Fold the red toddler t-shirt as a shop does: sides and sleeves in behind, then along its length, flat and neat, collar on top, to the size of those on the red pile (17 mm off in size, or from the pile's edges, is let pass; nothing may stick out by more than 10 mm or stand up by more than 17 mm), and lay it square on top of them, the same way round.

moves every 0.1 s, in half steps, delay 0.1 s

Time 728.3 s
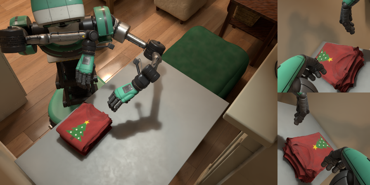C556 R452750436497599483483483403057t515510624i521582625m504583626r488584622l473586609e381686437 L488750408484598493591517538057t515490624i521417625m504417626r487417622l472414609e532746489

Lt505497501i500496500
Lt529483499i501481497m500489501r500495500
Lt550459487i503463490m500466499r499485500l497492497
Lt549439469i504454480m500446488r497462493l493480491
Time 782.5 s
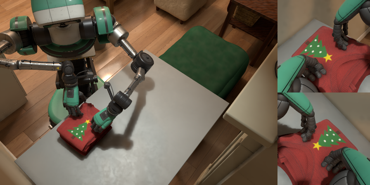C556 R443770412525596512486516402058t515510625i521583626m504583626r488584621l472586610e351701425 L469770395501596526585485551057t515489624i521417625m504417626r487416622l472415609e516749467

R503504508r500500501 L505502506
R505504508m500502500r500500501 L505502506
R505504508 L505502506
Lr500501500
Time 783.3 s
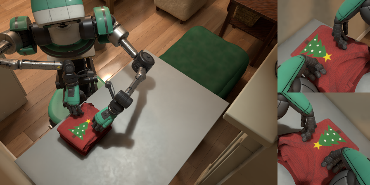C556 R444770414525596511486515402059t515510625i521583626m504585625r488585622l472586610e353701425 L470771397501597526585485551058t515489624i521417625m504416625r488416621l472415609e517749468

R505504508r500498500 Lm501502500r500501500
Rm500498501r500498500 L504502504
Rr500497500 Lr500501500
Lm500502500
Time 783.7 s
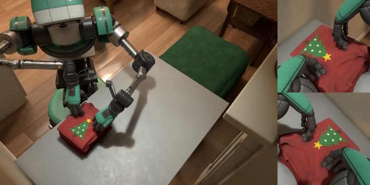C556 R444770414525596511486515402058t515510625i521583626m504584625r488584622l472586610e353701424 L471771397501596526585485551058t515489624i521417625m504416625r488417621l472415609e518749469

Rm500498500
hold
Rm500498500 Lm500503500r500500501
Rm500498500r499498499
hold
Rr500499500 Lm499502500
Lr499500500
hold
Rr500501500 Lm500501500
L500502500
hold
Rm499499500 Lr500499499
hold
Lm500500499
Lm500500499r501500500
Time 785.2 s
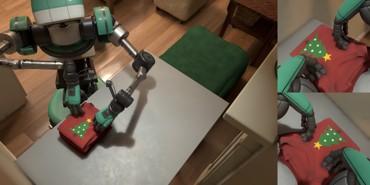C556 R445770415525596512486516402058t515510625i521583626m504583625r487583622l472586610e353701424 L471771397501596526585485551057t515489624i521417625m504417625r488417621l472415609e518749469

Lm500499500
Rr500501501 Lm500500501
hold
hold
Lr500500501
hold
Rr500501500
Rm500499501
Lm500499500
hold
Lr499499500
Rm501500500
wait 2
Lm500499501r500500499
Rm500499500r500501499
hold
R502500502 L500498500e504492502
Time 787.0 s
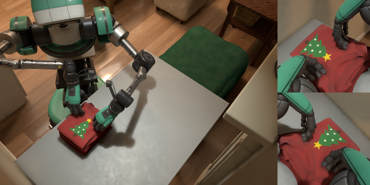C556 R445770415525596512486516402058t515510625i521583626m505583625r488583621l472586610e353701424 L471771397501596526585485551057t515489624i521417625m504417625r487416621l472415609e518749469

R502496502m499500500 L500492500
R500490502r500501501 L500488500r500500501
R500488502 L500486500
R500486502r500499501 L500486502
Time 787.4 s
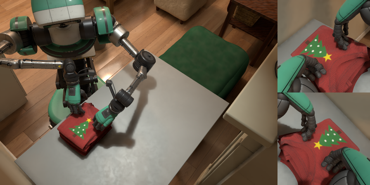C556 R445769415525596512486516402058t515510625i521583626m504583625r488585622l472586610e353701425 L471769397501596527584485551057t515489624i521417625m504416626r487416622l472415609e518747468

R500484500r500499500e499488506 L500484502m500501499
R500482500 L500482500
R500480500 L500480500
R500482500 L500482500
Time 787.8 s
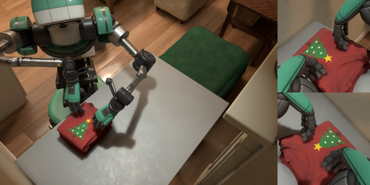C556 R445765415525596512486516402058t515510625i521583626m504583625r488584622l472586610e352699426 L471765397501596527585485551057t515489624i521417625m504417625r487416622l472415609e518746468

R500484502 L500484502
R502488504 L500486504
R505488506 L505488508
R507490509 L507490509
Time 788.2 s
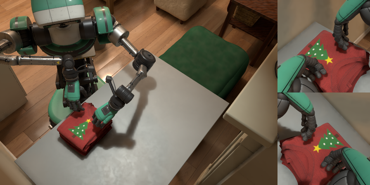C556 R445762415525596512486516402058t515510625i521583626m504583625r488584622l472586610e352698426 L471763398501596527584485551057t515489624i521417625m504417625r487416622l472415609e518745468

R509492511 L509492511
R509494513 L509492513
R509494513 L509494513500498500500
R509496513 L509496513
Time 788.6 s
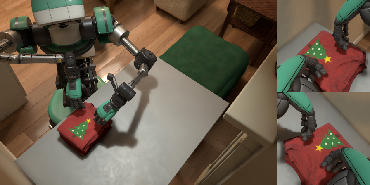C556 R447761418525596512486516402058t515510625i521583626m504583625r488584622l472586610e354697426 L473761401501596527584485552057t515489624i521417625m504417625r487416622l472415609e520745470

R509498513502500502500 L509496511
R507498509 L505498508
R502498504500500500500 L502500504
hold
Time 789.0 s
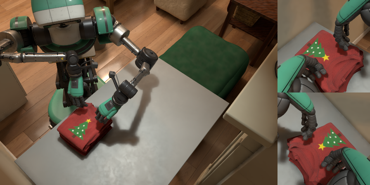C556 R448761420525596513486517402058t515510625i521583626m504583625r488584622l472586610e356697426 L474761402501596527584485552057t515489624i521417625m504417625r487416622l472415609e521745471

hold
R498500500498504502500t500498500i500503500m500503500r500503500l500503500 L502498498498496502500t500498500i500502500m500502500r500502500l500502500
R494500501494506503500t500492500i500508500m500509500r500508500l500507499 L504498496498492502500t500495500i500505500m500505500r500505500l500505500
R492500501492506503500t500487500i500513500m500514500r500513500l500510497 L505500493498490504500i500505500
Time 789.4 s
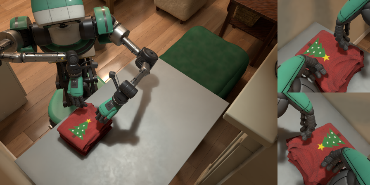C556 R448761419524596511484515402064t515508625i521587626m504586625r488587622l472590609e357696427 L475761402500597526583486554053t515488624i521419625m504419625r487418622l472418609e522745472

R492500501492506503500t500486500i500513500m500513500r500512500l501509496 L505500493498490504500t500495500i500505500m500505500r500505500l500505500
R492500499492508505500r500508500l500508497 L505500491498490504500t500496500i500504500r500504500
R492500499492508505500r500504500l500506497 L507500491498490504500t501492499i500504500
R490500499492508505500 L507502491498488504500t500499500i500501500m500501500
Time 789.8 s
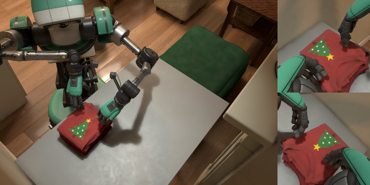C556 R446761419522597504478509403090t515494625i521600626m503599625r487599622l472598605e358695428 L476761400495597525579489560042t515481624i521425625m504424625r487424622l472422609e522746473

R490502501490508505500 L507502491498486504500t500494499i500504500m500502500
R490502501490508505500 L507502489499486506500t500502500i500499500m500501500
R490502501490510505500l500499500 L507502489499486506500i500499500
R490502501489510507500e519484510 L507502487499486506500m500499500
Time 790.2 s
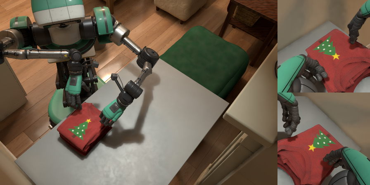C556 R444761419519598497472502404091t515494625i521600626m504599625r487600622l472600604e361693429 L477762398489597523573492568039t515480624i521425625m504426625r487424622l472422609e523747474

R490502503489510507500l499500500 L507502487499486506500
R490502503489510507500l500501500 L508504485501484506500
R490502503488510505500 L510506483503484506500
R490504503488510505500 L510508481503484506500
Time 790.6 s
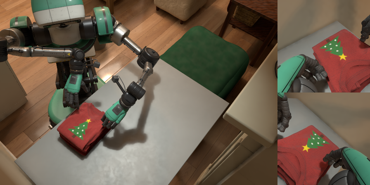C556 R442762419514598487466493406091t515494625i521600626m504599625r487600622l472600604e365690431 L478762394482596522566495575041t515481624i521425625m504425625r487424622l472422609e524748475

R490504503488510505500 L510510481503486506500
R490506505488510505500 L510510481503486506500
R491506507488508505500 L508510483503486506500
R491506507488506505500 L506512485503486506500
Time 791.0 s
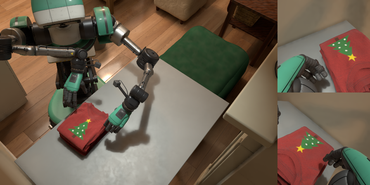C556 R440763419509597479460484410091t515494625i521600626m504599625r487600622l472600605e370689432 L480764390476595522558496581041t515481624i521425625m504425625r487424622l472422609e523749474

R492508505488506505500 L505514487503486506500
R494510503490508503500 L503514490503488506500
R496510502490506503500 L501514492502488504500
R496512500490506503500 L499516494
